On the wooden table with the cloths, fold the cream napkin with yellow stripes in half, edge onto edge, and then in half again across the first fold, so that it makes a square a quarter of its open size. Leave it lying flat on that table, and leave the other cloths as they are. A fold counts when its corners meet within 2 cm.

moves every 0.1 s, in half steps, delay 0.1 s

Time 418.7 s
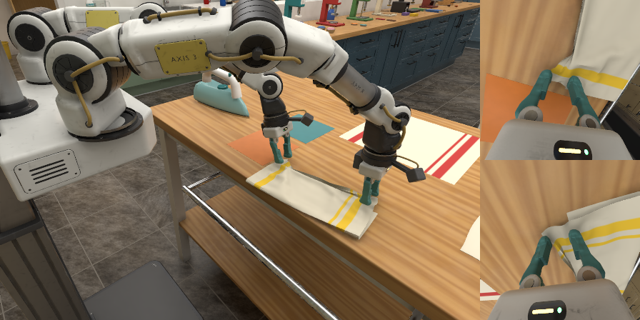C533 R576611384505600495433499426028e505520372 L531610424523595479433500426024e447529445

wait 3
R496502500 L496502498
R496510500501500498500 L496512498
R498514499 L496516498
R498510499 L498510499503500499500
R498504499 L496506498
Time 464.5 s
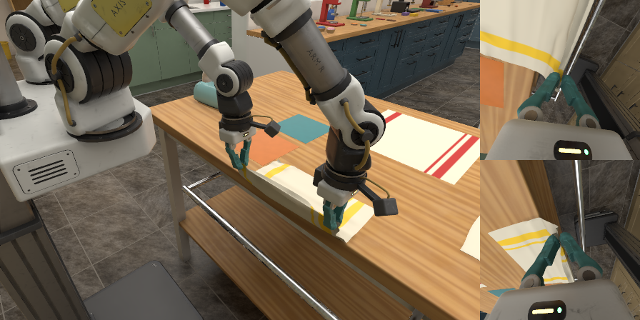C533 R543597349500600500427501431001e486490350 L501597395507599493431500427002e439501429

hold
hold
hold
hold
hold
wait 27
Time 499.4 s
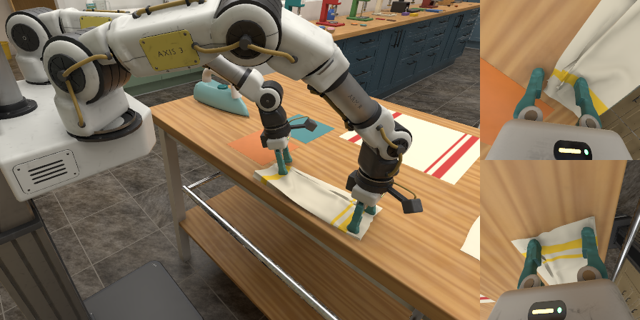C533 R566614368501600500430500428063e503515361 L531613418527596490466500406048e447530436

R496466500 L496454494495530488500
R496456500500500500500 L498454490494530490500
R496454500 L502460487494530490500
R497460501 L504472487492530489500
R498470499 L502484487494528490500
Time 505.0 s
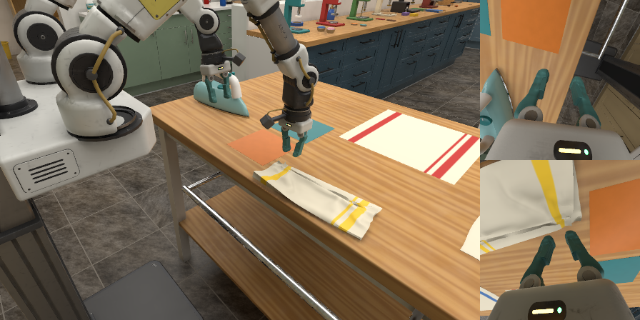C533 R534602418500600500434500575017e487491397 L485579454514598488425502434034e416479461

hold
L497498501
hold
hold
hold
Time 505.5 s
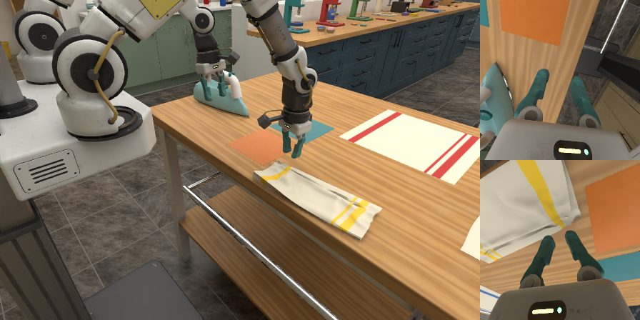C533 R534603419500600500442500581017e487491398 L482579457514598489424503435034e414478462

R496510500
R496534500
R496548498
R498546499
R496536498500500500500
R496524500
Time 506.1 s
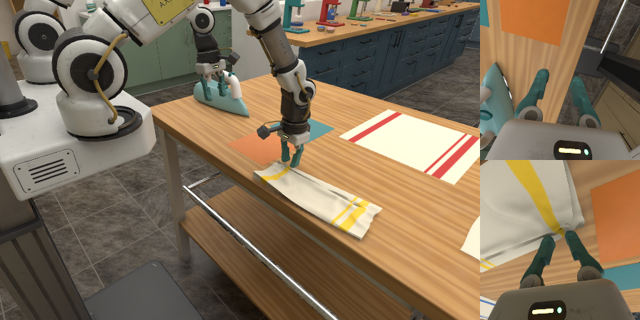C533 R534611418500600500442500581017e490496399 L482579457513598489424503435034e414478462

R497512501
R497508501
hold
hold
hold
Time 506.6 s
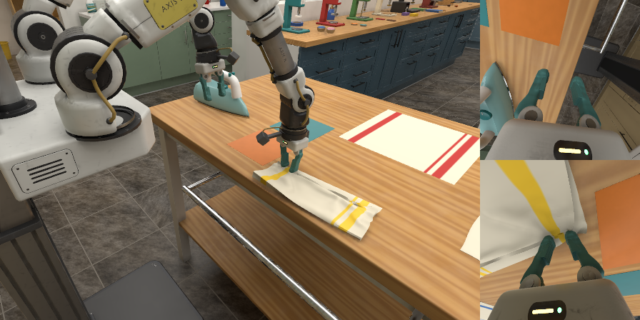C533 R534614418500600500442500581017e491499400 L482578457514598489424503435034e414478462

R497506501502500501500
R497504501
L498498499
hold
hold
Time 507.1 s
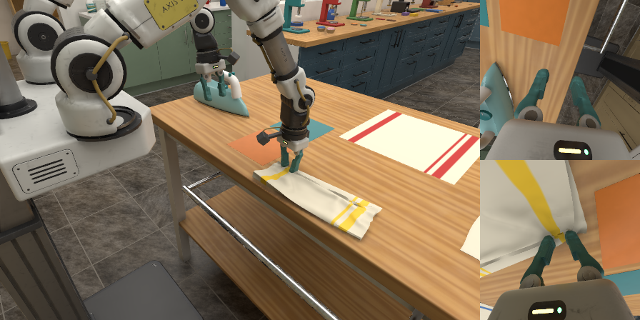C533 R534614418500600500442500581017e492498399 L482579457514598489424503434034e414478462

hold
hold
hold
hold
R498502499
hold
R497502501500500500500
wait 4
R498504499498500499500
hold
hold
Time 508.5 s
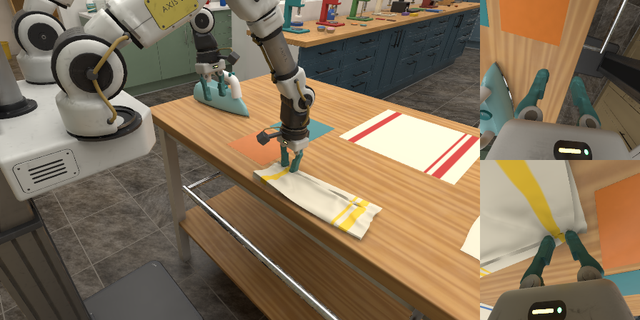C533 R534614418500600500442500581017e491498400 L482579457514598489424503435034e414478462

R496504500500500500514
R495502502
R494502504
R493504505
R492504507
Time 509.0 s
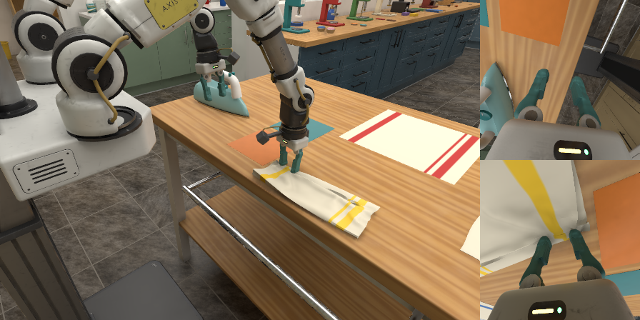C533 R534614419500600500442500581030e491498400 L482579457514598489424503435034e414478462

hold
R495502502
hold
hold
hold
R498486499
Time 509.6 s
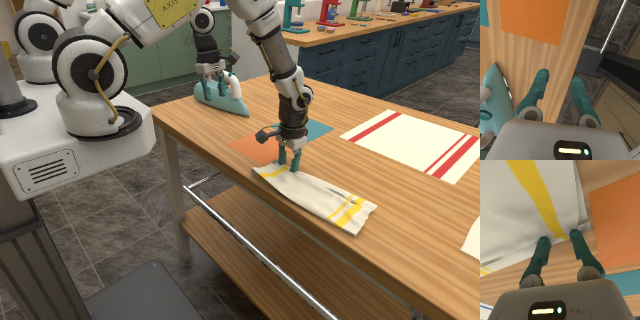C533 R533614420500600500442500581030e491498401 L482579457514598489425503434034e414478462

R496472498
R502450492
R505438485
R506454487
R501480494
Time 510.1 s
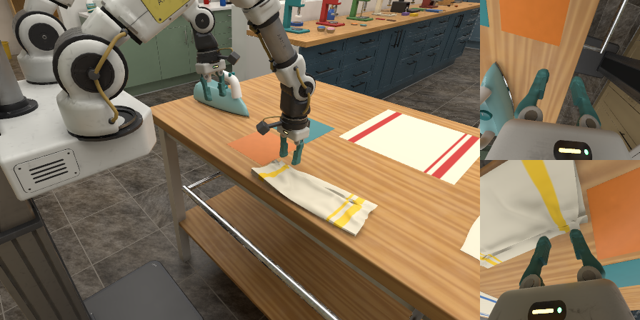C533 R534605418500600500442500581031e488492398 L482579457513598489424503435034e414478462

hold
hold
hold
hold
R503496481500494500503
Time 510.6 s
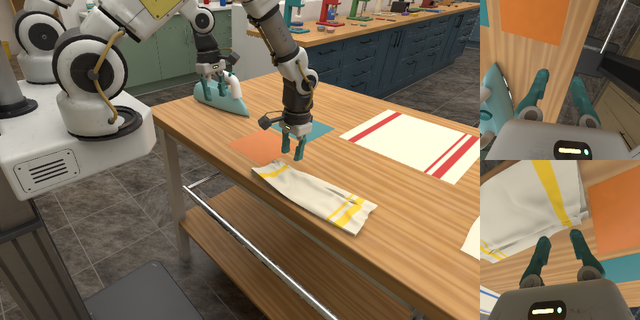C533 R534603418500600499442500581031e487491398 L482579457513598489424503434034e414478462

R511492461500490500500
R517490439502488501500
R520492427502486501500
R520494423501486498500
R521498426501486498500
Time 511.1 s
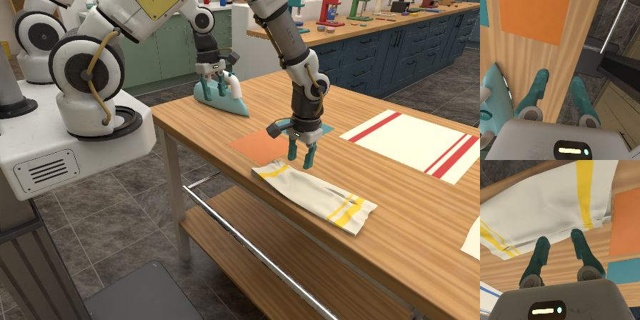C533 R538602405500600500434499575034e489490391 L482579457514598489424503434034e414478462

R518500437500486500500
R511502454500488500500
R505500476
hold
hold
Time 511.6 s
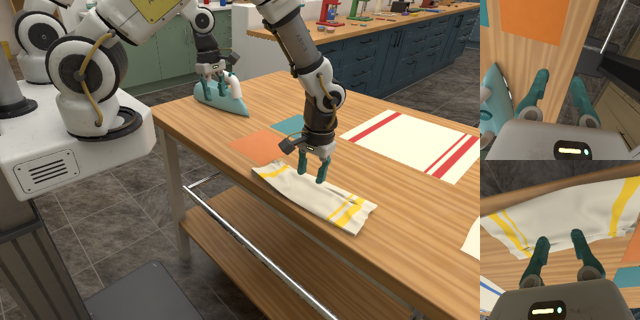C533 R542602393500600501428499569034e492491382 L482579457513598489424503434034e414478462

hold
R496510500
R498534499
R499548497498498499500
R499546497
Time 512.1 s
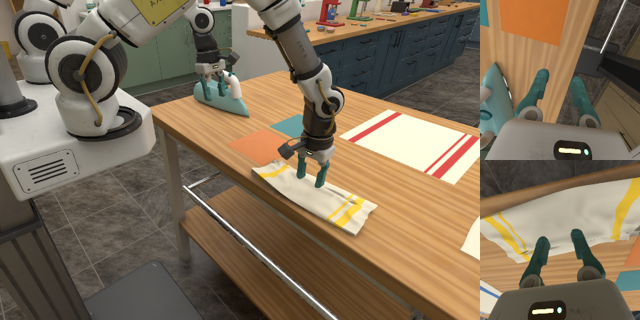C533 R542607393500600501428500569034e493492383 L482579457514598489424503435034e414478462

R497534501
R497526501
R496518500
R496510498
hold
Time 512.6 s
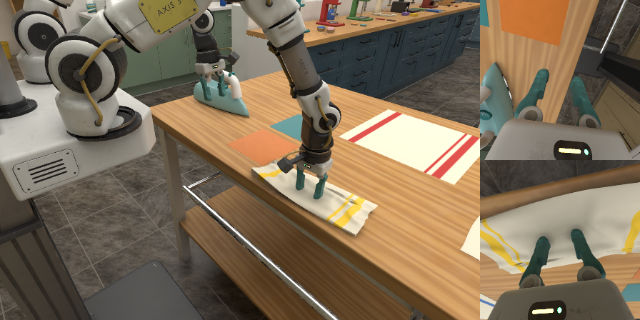C533 R542614392501600500427500568034e497498384 L482578457514598489425503434034e414478462

R496508500
R496506500
hold
hold
R496506498498500499490
R496506498498500499490
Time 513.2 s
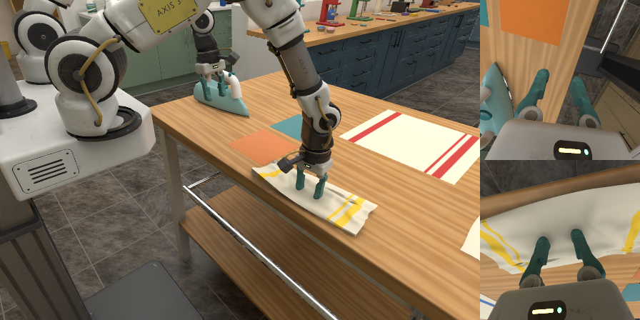C533 R542614392501600500427500568034e497498384 L482579457514598489424503435034e414478462

R496504500500500500490
hold
R496504498500500500490
R498504499498500499490
R498502499498500499490
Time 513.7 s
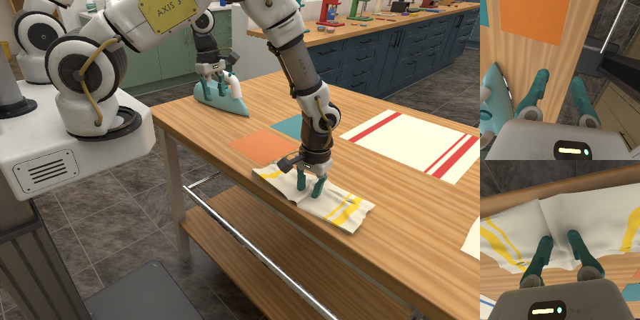C533 R542614393500600500427500568024e497498384 L482579457514598489424503434034e414478462

R498504499500500500490
R498504499500500500491
R496502498500500500493
hold
R496502500500500500495
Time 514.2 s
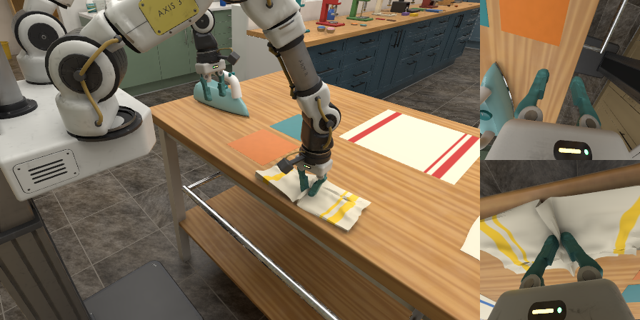C533 R542614392500600500427500568004e497499384 L482579457513598489424503435034e414478462

hold
hold
R498504499
hold
hold
hold
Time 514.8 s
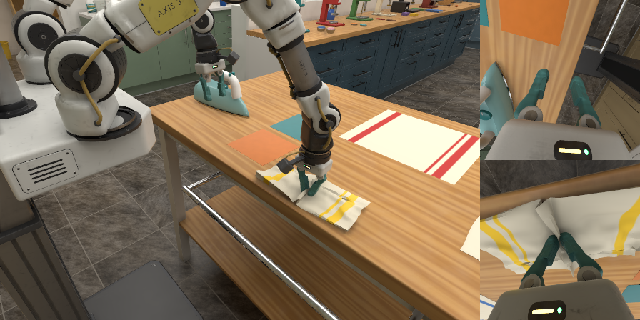C533 R542614392500600500427500568001e497499384 L482579457514598489424503434034e414478462

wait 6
R498482499
R497462501
R497442501
R496434500
R496454500
hold
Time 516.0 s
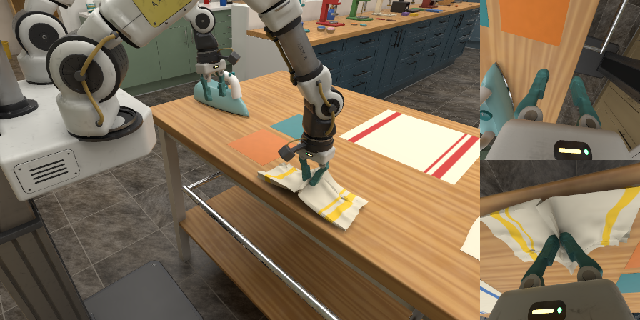C533 R542605392501600500427501568001e492492383 L482579457513598489424503435034e414478462

hold
R498498499
hold
hold
hold
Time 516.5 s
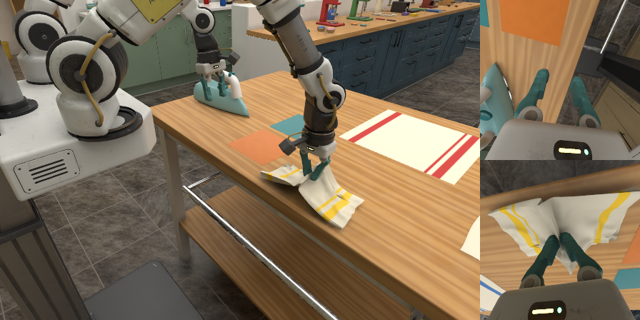C533 R542602392500600500427500568001e491491383 L482579457513598489424503435034e414478462

R497498501
hold
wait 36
R497476501
R497454501500498500500
R496432500500480504500
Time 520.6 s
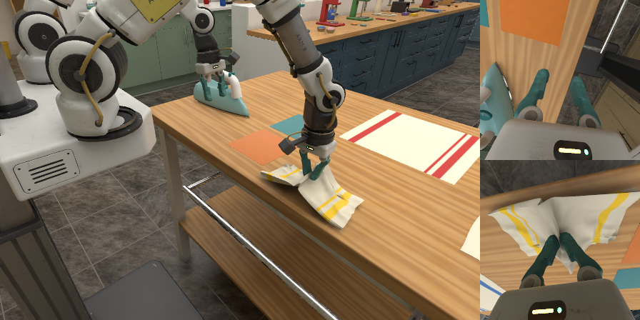C533 R542601392500600500427500568001e491490383 L482579457513598489424503434034e414478462

R495420497499460511500
R493412496500450513500
R488414492500450513500
R482428487499456511500
R476442481498460508500e469476509
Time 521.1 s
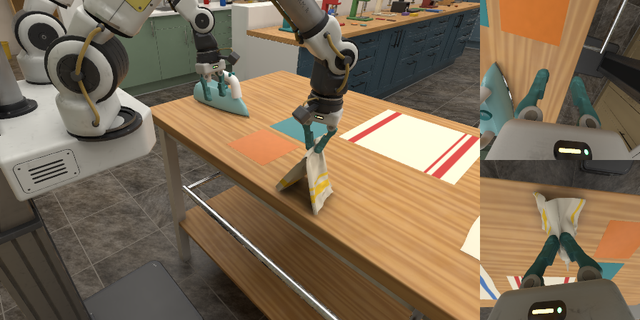C533 R541580391492600499408494539001e482480378 L482579457513598489424503435034e414478462

R474458480500466504500e465478543
R481474488500478500500e474486543
R492488498500492500500
hold
R498500499
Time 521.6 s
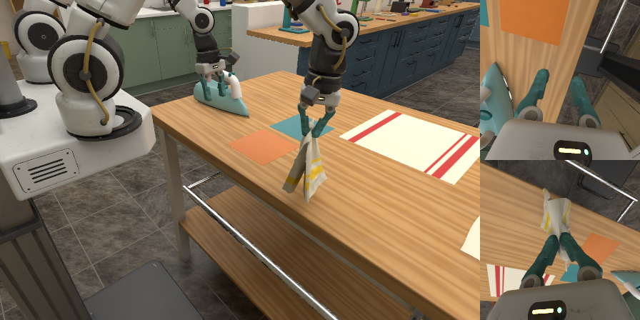C533 R537572388490599497402491520001e477477384 L482579457514598489424503434034e414478462

hold
hold
R485498490499486502500e498496481
R480496486499480502500e495494484
Re496496496
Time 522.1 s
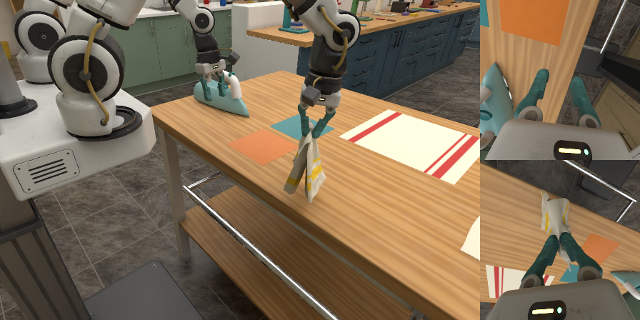C533 R536573388490599496402491517001e477477383 L482579457513598489424503435034e414478462

R495496497500496500500
R497498501
hold
hold
hold
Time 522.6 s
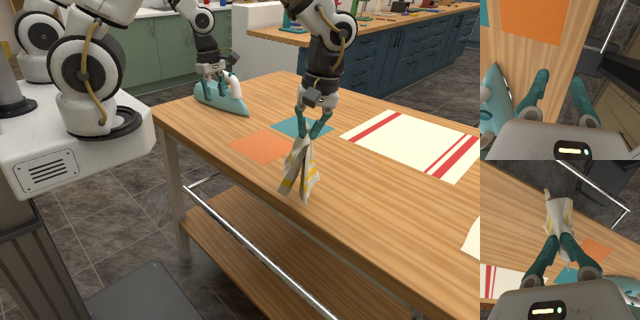C533 R535572386490599495401490512001e476476382 L482579457513598489424503434034e414478462

hold
hold
hold
hold
hold
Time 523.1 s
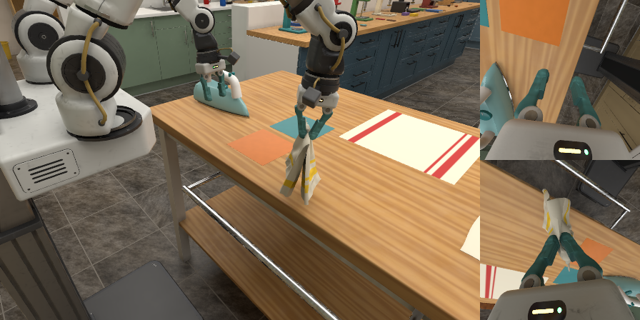C533 R535572386490599495401490512001e476476382 L482579457513598489424503435034e414478462

hold
hold
hold
hold
hold
hold
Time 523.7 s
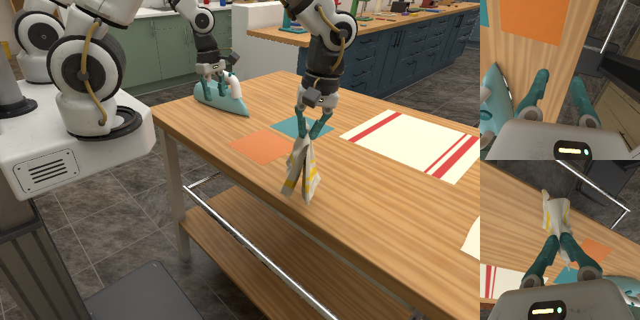C533 R535572386490599495401490512001e476476382 L482579457513598489424503434034e414478462

hold
hold
hold
hold
hold
hold
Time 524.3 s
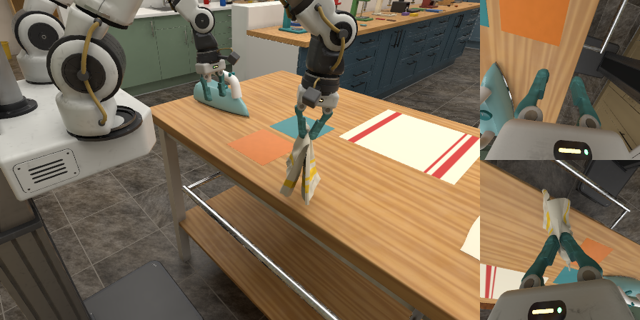C533 R535572386490599495401490512001e476476382 L482579457513598489424503435034e414478462

hold
hold
hold
hold
hold
hold
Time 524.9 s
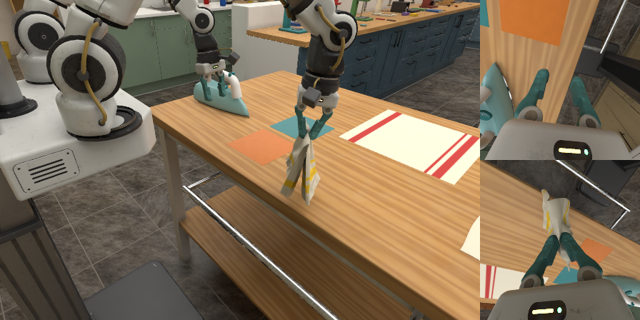C533 R535572386490599495401490512001e476476382 L482579457513598489424503435034e414478462

hold
hold
hold
hold
hold
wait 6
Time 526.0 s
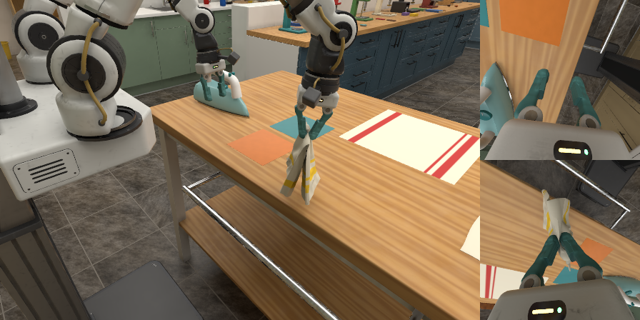C533 R535572386490599495401490512001e476476382 L482579457513598489424503434034e414478462

hold
hold
hold
hold
hold
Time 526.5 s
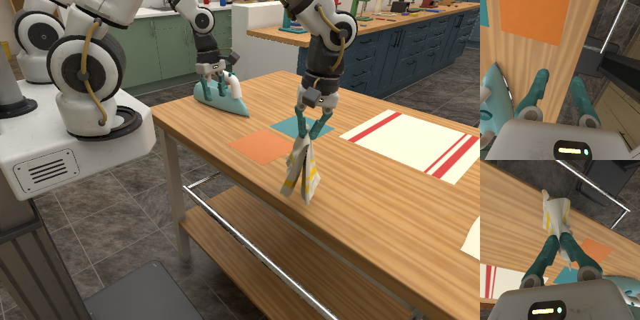C533 R535572386490599495401490512001e476476382 L482579457513598489424503434034e414478462

hold
hold
hold
hold
hold
hold
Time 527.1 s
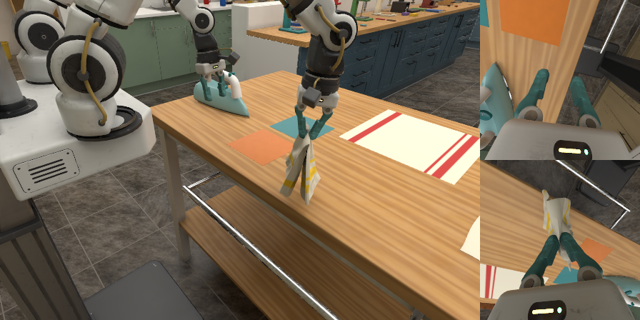C533 R535572386490599495401490512001e476476382 L482579457513598489424503434034e414478462

hold
hold
hold
hold
hold
hold
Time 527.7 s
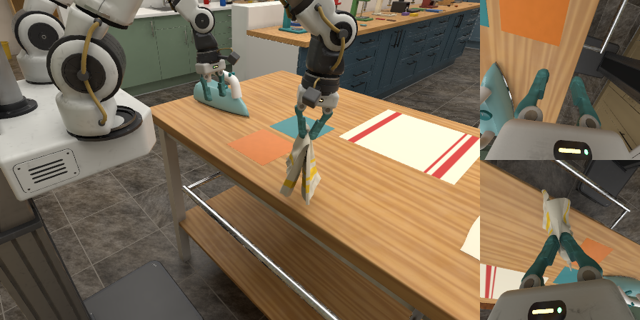C533 R535572386490599495401490512001e476476382 L482579457513598489424503435034e414478462

hold
hold
hold
hold
hold
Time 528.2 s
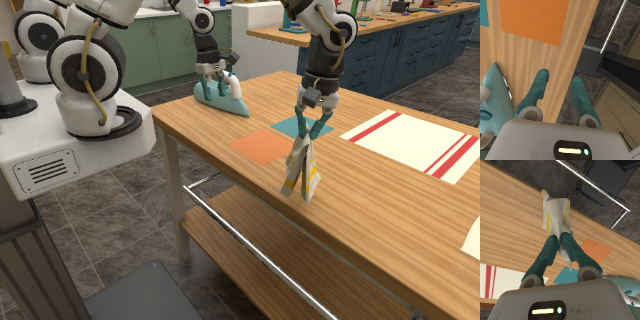C533 R535572386490599495401490512001e476476382 L482579457513598489424503434034e414478462

hold
hold
hold
hold
hold
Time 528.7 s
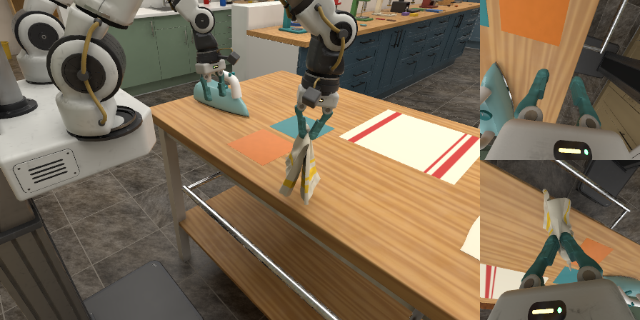C533 R535572386490599495401490512001e476476382 L482579457513598489424503435034e414478462

hold
hold
hold
hold
hold
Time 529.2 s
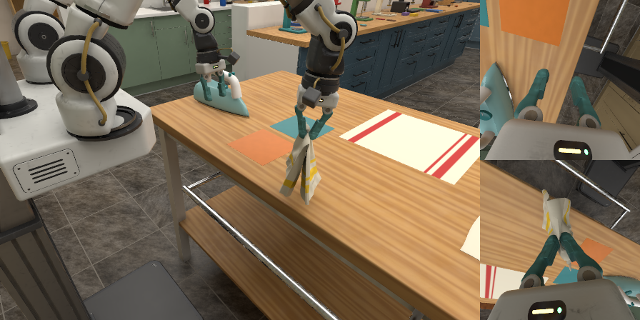C533 R535572386490599495401490512001e476476382 L482579457513598489424503434034e414478462

hold
hold
hold
hold
hold
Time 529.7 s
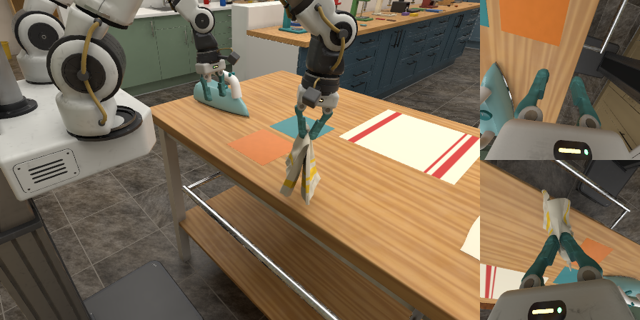C533 R535572386490599495401490512001e476476382 L482579457513598489424503435034e414478462

hold
hold
hold
hold
hold
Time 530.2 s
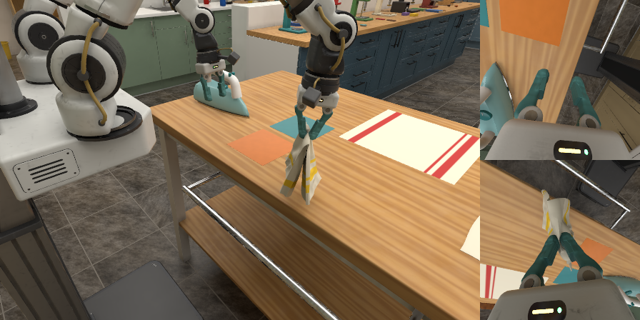C533 R535572386490599495401490512001e476476382 L482579457513598489424503434034e414478462

hold
hold
hold
hold
hold
